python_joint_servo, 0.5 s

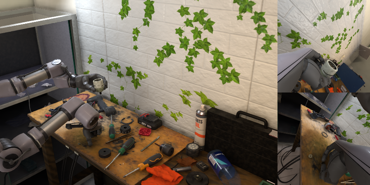R joints 27 -2 81 26 -83 -47, 591 -174 701, 0 0 -100, 64 77 0, 1, tips 15 34 109, 22 56 110, 5 44 68, -11 40 60, -27 38 55. L joints 51 -18 49 68 -56 5, 682 -157 936, -22 -97 -13, -96 24 -11, 33, tips 16 -21 124, 23 -72 125, 5 -65 125, -12 -43 56, -28 -40 51. Torso joints 328. Base. Camera -29 -1119 1462, 64 64 -43, 70 -71 -3
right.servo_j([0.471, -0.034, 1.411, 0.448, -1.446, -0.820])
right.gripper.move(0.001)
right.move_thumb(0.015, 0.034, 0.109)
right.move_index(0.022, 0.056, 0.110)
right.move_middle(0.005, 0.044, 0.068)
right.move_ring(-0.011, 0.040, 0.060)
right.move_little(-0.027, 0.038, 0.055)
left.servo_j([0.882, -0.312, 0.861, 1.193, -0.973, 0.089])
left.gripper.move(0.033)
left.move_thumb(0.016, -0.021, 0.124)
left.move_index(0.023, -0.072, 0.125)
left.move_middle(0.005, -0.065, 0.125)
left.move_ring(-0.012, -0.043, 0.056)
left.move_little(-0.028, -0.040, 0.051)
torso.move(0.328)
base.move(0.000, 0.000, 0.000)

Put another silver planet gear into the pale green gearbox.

right.servo_j([0.491, -0.035, 1.490, 0.442, -1.532, -0.773])
right.gripper.move(0.000)
right.move_thumb(0.017, 0.042, 0.105)
right.move_index(0.022, 0.049, 0.107)
right.move_middle(0.005, 0.044, 0.063)
right.move_ring(-0.011, 0.041, 0.057)
right.move_little(-0.027, 0.039, 0.053)
left.servo_j([0.926, -0.345, 0.787, 1.159, -0.875, 0.103])
left.gripper.move(0.018)
left.move_thumb(0.021, -0.064, 0.106)
left.move_index(0.021, -0.051, 0.119)
left.move_middle(0.005, -0.047, 0.117)
left.move_little(-0.028, -0.041, 0.051)
